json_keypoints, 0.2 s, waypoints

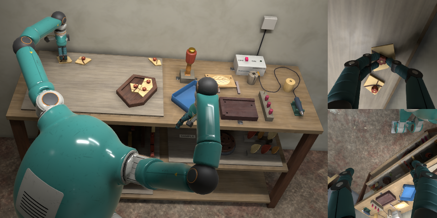R 290 -331 1113, 0 0 -100, 0 100 0, 126, tips 0 -75 146, 12 74 147, -12 74 147. L 520 601 842, 0 -1 -100, 67 74 0, 14, tips 0 17 145, 12 -13 146, -12 -15 147. Base. Camera -587 -667 2190, 61 33 -72, 57 -82 9
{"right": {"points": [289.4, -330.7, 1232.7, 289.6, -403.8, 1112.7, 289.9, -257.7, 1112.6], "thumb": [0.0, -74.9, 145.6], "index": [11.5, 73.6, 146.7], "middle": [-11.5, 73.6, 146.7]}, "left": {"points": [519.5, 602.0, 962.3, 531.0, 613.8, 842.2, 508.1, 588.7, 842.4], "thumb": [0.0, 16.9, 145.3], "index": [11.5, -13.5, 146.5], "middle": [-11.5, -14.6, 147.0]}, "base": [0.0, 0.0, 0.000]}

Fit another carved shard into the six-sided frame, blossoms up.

{"left": {"points": [519.5, 602.0, 971.3, 526.3, 608.6, 851.3, 512.8, 593.8, 851.4], "thumb": [0.0, 11.6, 144.4], "index": [11.5, -10.5, 145.8], "middle": [-11.5, -10.7, 146.1]}, "base": [0.0, 0.2, 0.000]}
